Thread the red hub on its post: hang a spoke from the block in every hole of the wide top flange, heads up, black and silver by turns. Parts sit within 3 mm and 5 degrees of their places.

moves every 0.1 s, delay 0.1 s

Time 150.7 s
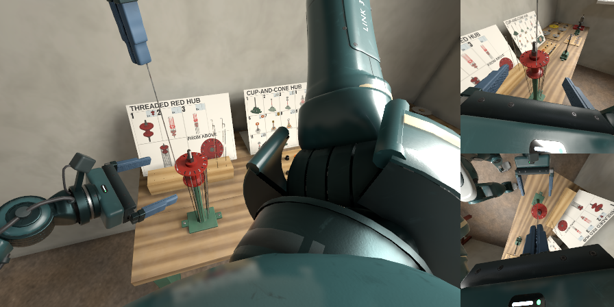C544 R468527327502600503420500560001e535497343 L461587323566534567564521426110e397556218 E445543

hold
R501501501
hold
hold
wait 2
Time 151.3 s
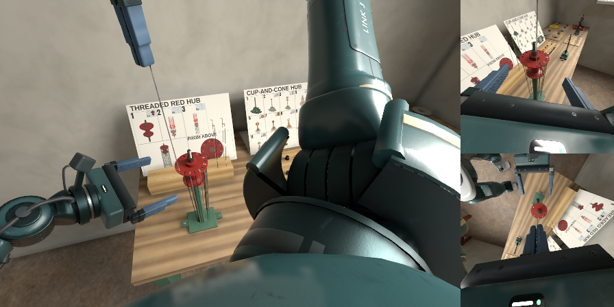C544 R469528328502600503420500560001e536498344 L461587323566534567564521426110e397556218 E445543

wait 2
R500502500
R501504501
R501505501
R500505500
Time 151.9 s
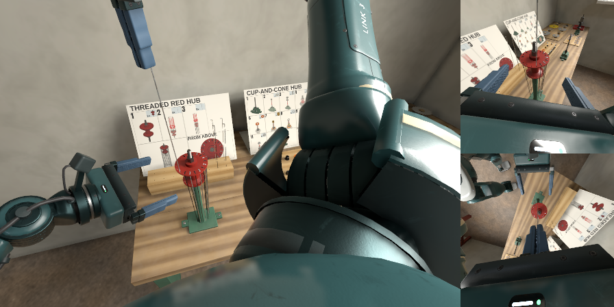C544 R469529328502600503420500560001e536499344 L461587323566534567564521426110e397556218 E445543

R500505500
R500503500
hold
hold
